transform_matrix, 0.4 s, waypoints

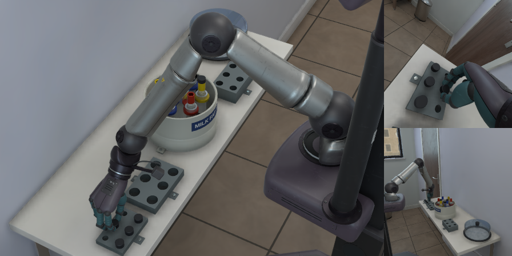R 441 391 31, 1 1 -100, -5 100 1, 16, tips 15 30 124, 24 61 126, 7 61 125, -10 40 65, -21 39 58. Base. Camera -320 1060 1365, 43 -56 -71, -80 -60 0
matrix: -0.999 -0.050 0.011 0.441 -0.050 0.999 0.009 0.391 -0.012 0.009 -1.000 0.031; gripper: 0.016; thumb: 0.015 0.030 0.124; index: 0.024 0.061 0.126; middle: 0.007 0.061 0.125; ring: -0.010 0.040 0.065; little: -0.021 0.039 0.058
base: 0.000 0.000 0.000

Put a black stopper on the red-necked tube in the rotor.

matrix: -0.999 -0.041 0.010 0.441 -0.041 0.999 0.008 0.388 -0.010 0.008 -1.000 0.058; gripper: 0.001; thumb: 0.017 0.047 0.119; index: 0.022 0.051 0.123; middle: 0.005 0.053 0.122; ring: -0.010 0.040 0.061; little: -0.021 0.040 0.054
